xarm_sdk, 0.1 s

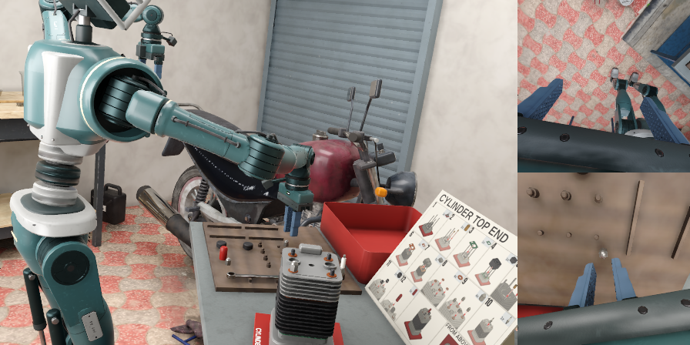R 532 -255 60, 0 -1 -100, 12 99 -1, 24. L 356 348 371, 0 0 -100, 0 -100 0, 110. Base. Camera -396 -1345 592, 57 78 -26, 82 -56 12
right.set_servo_cartesian([532.0, -255.0, 60.0, -179.7, 0.2, 173.0])
right.set_gripper_position(183)
left.set_servo_cartesian([356.3, 348.4, 370.6, 180.0, 0.0, 0.1])
left.set_gripper_position(850)
base.move(0.0, 0.0, 0.0)

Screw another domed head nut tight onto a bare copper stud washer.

right.set_servo_cartesian([531.7, -254.1, 53.0, -180.1, -0.1, 172.0])
left.set_servo_cartesian([356.2, 348.2, 370.7, 180.0, 0.0, 0.1])
base.move(-0.1, -0.1, 0.0)
